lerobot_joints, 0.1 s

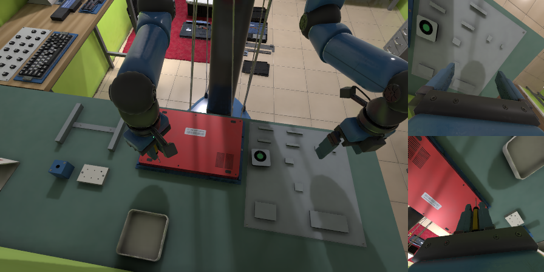R joints -9 21 80 0 -101 127, 557 -141 123, 0 0 -100, 88 -48 0, 18. L joints 17 11 97 0 -108 0, 480 339 135, 0 0 -100, -30 95 0, 94. Torso joints 787. Base. Camera 794 19 633, -51 -7 -86, -16 99 2
{"right_j1.pos": -9.0, "right_j2.pos": 20.9, "right_j3.pos": 80.3, "right_j4.pos": -0.1, "right_j5.pos": -101.2, "right_j6.pos": 127.5, "right_grip.pos": 19, "left_j1.pos": 17.2, "left_j2.pos": 10.7, "left_j3.pos": 97.0, "left_j4.pos": 0.0, "left_j5.pos": -107.6, "left_j6.pos": 0.2, "left_grip.pos": 100, "t1.pos": 787.1, "forward.pos": 0.0, "left.pos": 0.0, "turn_left.pos": 0.0}

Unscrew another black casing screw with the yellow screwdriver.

{"right_j1.pos": -12.2, "right_j2.pos": 20.3, "right_j3.pos": 80.6, "right_j4.pos": 0.0, "right_j5.pos": -100.5, "right_j6.pos": 149.6, "right_grip.pos": 0, "left_j1.pos": 17.2, "left_j2.pos": 10.7, "left_j3.pos": 97.0, "left_j4.pos": 0.0, "left_j5.pos": -107.6, "left_j6.pos": 0.2, "left_grip.pos": 100, "t1.pos": 787.1, "forward.pos": 0.1, "left.pos": -0.2, "turn_left.pos": 0.0}
